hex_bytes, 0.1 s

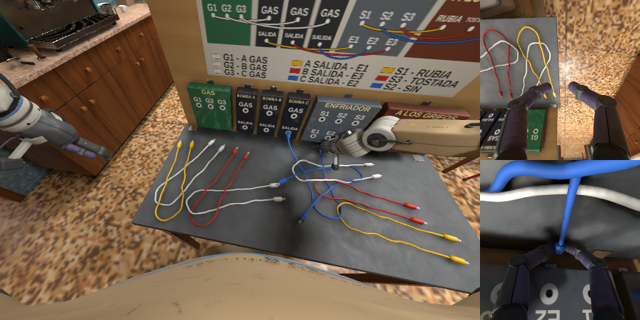R 358 554 458, 3 82 57, -100 0 6, 10, tips 0 -13 145, 0 13 146. L -363 325 246, 4 98 20, -99 0 17, 27, tips 0 22 146, 0 -22 147. Base. Head 0 54. Camera 569, 0 81 58, 100 0 0

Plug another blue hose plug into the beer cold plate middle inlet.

8158047D1800800800FFF800800800800800800800800800800800800C92800800800800800800800800800800800
